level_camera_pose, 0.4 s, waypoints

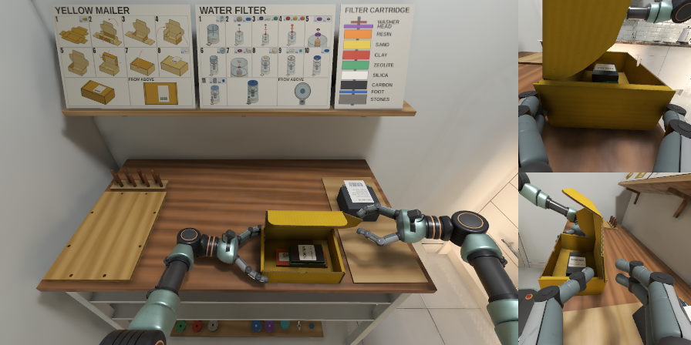R 297 548 400, -92 27 28, 20 -30 93, 30, tips 0 -24 146, 12 23 147, -12 23 147. L 17 661 372, 98 19 -2, -2 0 -100, 126, tips 0 82 140, 12 -83 140, -12 -83 140. Base. Head 0 41. Camera 1563, 0 66 75, 100 0 0
R574637350408527528520470593030t500500500i500500500m500500500 L504665343598519498498500400126t500500500i500500500m500500500 B500500500 E500500

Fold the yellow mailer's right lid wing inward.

R568637351408528528519469593016t500508500i500492500m500492500 Lt500472509i500519507m500517507
